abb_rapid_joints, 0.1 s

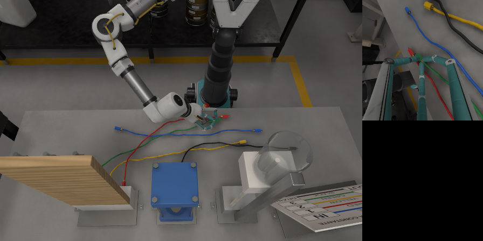R joints 75 52 -108 93 -53 51 -94, 434 -65 797, -23 63 -74, 25 -70 -67, 9, tips 0 -17 200, 8 2 199, -7 1 198. Torso joints 354. Base. Camera 980 -196 1738, -50 -2 -87, -4 100 0
MoveAbsJ [75.2,52.3,-108.1,92.8,-53.0,50.9,-93.8], vmax, fine, tool0;
g_MoveTo 9.0;
Set_thumb [0.0,-16.7,199.6];
Set_index [8.3,1.6,198.6];
Set_middle [-7.5,1.5,198.4];
Set_torso [354.3];
Set_base [0.0,0.0,0.0];

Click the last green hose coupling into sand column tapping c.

MoveAbsJ [77.8,55.8,-107.4,96.3,-53.6,49.3,-87.8], vmax, fine, tool0;
g_MoveTo 6.5;
Set_thumb [0.0,-16.6,199.5];
Set_index [-5.3,0.5,193.7];
Set_middle [6.2,0.4,193.6];
Set_base [0.1,0.0,0.0];
